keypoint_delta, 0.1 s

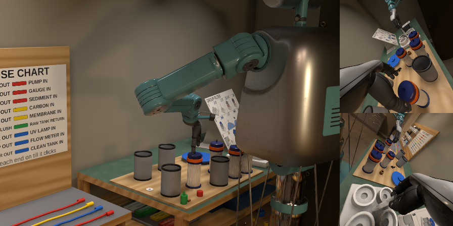R 427 487 2062, 0 100 0, -93 0 -38, 8, tips 15 35 123, 23 59 125, 6 56 124. L 114 484 1663, 0 100 0, -17 0 -99, 77, tips 15 -1 124, 24 -92 125, 6 -93 125. Base. Camera 658, 1 21 98, 100 -3 0

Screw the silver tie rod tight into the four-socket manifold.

R499499499496500491508500509t502516494i499492497m500494497 L500500499500499496502499505t500500500i500500500m500500500
